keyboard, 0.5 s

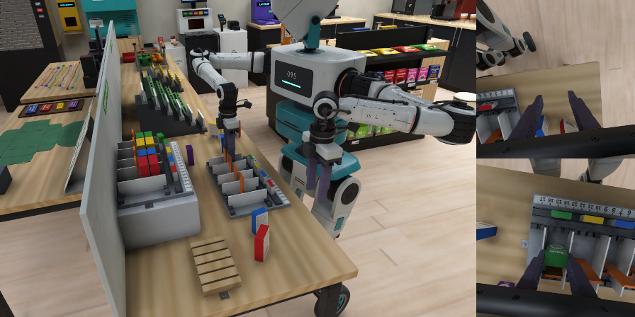R -50 622 1156, 0 100 0, 31 0 -95, 43. L 208 543 772, 0 100 -1, 31 -1 -95, 54. Base. Camera 706, -1 49 87, 100 3 0

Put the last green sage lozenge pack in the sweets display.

R> r6 z11
